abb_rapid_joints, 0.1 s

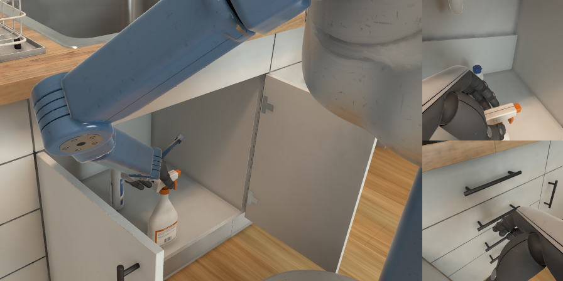R joints -55 32 34 124 48 -32 57, 400 -551 529, 46 49 -75, 67 -74 -8, 136, tips 21 -16 175, 30 149 177, 6 149 178, -18 150 173, -40 147 146. L joints 46 27 -104 74 -25 -20 145, 650 -12 256, -3 -58 -81, -100 4 0, 36, tips 22 -37 176, 30 -93 178, 6 -96 178, -18 -97 172, -39 -99 155. Torso joints 311. Camera -255 795 1105, 58 -65 -50, -71 -70 8
T_ROB_R: MoveAbsJ [-54.7,31.9,34.4,124.1,48.2,-31.7,56.9], vmax, fine, tool0;
T_ROB_R: g_MoveTo 136.3;
T_ROB_R: Set_thumb [21.3,-15.6,175.3];
T_ROB_R: Set_index [29.9,148.5,176.9];
T_ROB_R: Set_middle [5.7,149.2,177.9];
T_ROB_R: Set_ring [-17.8,149.8,172.7];
T_ROB_R: Set_little [-39.9,147.1,145.8];
T_ROB_L: MoveAbsJ [45.8,27.1,-103.9,74.2,-25.3,-19.6,144.9], vmax, fine, tool0;
T_ROB_L: g_MoveTo 36.2;
T_ROB_L: Set_thumb [21.8,-37.0,176.4];
T_ROB_L: Set_index [29.9,-93.4,178.5];
T_ROB_L: Set_middle [5.6,-95.6,178.0];
T_ROB_L: Set_ring [-18.0,-97.1,172.1];
T_ROB_L: Set_little [-39.1,-99.5,155.2];
Set_torso [310.5];

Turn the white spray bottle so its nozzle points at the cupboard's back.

T_ROB_R: Set_thumb [21.2,-15.5,175.3];
T_ROB_R: Set_index [29.9,148.4,177.0];
T_ROB_R: Set_middle [5.6,149.1,178.0];
T_ROB_R: Set_ring [-17.8,149.7,172.7];
T_ROB_R: Set_little [-39.9,147.0,145.9];
T_ROB_L: g_MoveTo 28.2;
T_ROB_L: Set_thumb [21.8,-40.4,176.4];
T_ROB_L: Set_index [29.9,-87.0,177.9];
T_ROB_L: Set_middle [5.6,-90.7,178.0];
T_ROB_L: Set_ring [-18.0,-93.1,172.6];
T_ROB_L: Set_little [-39.1,-94.6,155.1];
